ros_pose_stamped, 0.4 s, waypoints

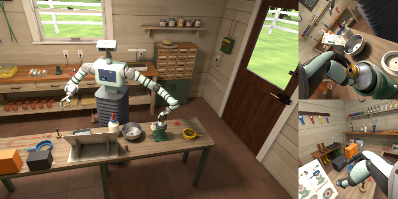R 500 -214 340, 59 50 -63, 65 -76 1, 37, tips 13 5 105, 13 73 106, 5 37 62. L 295 623 222, 0 0 -100, -42 91 0, 39, tips 13 -14 104, 18 -65 105, 3 -66 106. Base. Camera 1595 704 1274, -83 -14 -54, -20 98 5
right_pose: {position: {x: 0.4998, y: -0.2136, z: 0.3400}, orientation: {x: -0.847, y: -0.316, z: -0.402, w: 0.147}}
right_gripper: {position: 0.0366}
right_thumb: {thumb_x: 0.0127, thumb_y: 0.0055, thumb_z: 0.1047}
right_index: {index_x: 0.0127, index_y: 0.0727, index_z: 0.1055}
right_middle: {middle_x: 0.0054, middle_y: 0.0368, middle_z: 0.0621}
left_pose: {position: {x: 0.2952, y: 0.6230, z: 0.2223}, orientation: {x: -0.217, y: 0.976, z: 0.000, w: 0.001}}
left_gripper: {position: 0.0392}
left_thumb: {thumb_x: 0.0132, thumb_y: -0.0136, thumb_z: 0.1044}
left_index: {index_x: 0.0181, index_y: -0.0654, index_z: 0.1055}
left_middle: {middle_x: 0.0031, middle_y: -0.0655, middle_z: 0.1056}
base: {forward: 0.0000, left: 0.0000, turn_left: 0.000}

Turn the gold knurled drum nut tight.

right_pose: {position: {x: 0.4993, y: -0.2142, z: 0.3401}, orientation: {x: -0.849, y: -0.311, z: -0.401, w: 0.146}}
right_gripper: {position: 0.0368}
right_thumb: {thumb_x: 0.0127, thumb_y: 0.0056, thumb_z: 0.1047}
right_index: {index_x: 0.0127, index_y: 0.0728, index_z: 0.1055}
right_middle: {middle_x: 0.0054, middle_y: 0.0368, middle_z: 0.0619}
left_pose: {position: {x: 0.2947, y: 0.6220, z: 0.2224}, orientation: {x: -0.428, y: 0.904, z: -0.001, w: 0.002}}
left_gripper: {position: 0.0396}
left_thumb: {thumb_x: 0.0130, thumb_y: -0.0133, thumb_z: 0.1045}
left_index: {index_x: 0.0181, index_y: -0.0656, index_z: 0.1055}
left_middle: {middle_x: 0.0031, middle_y: -0.0656, middle_z: 0.1056}
base: {forward: 0.0000, left: -0.0001, turn_left: 0.000}
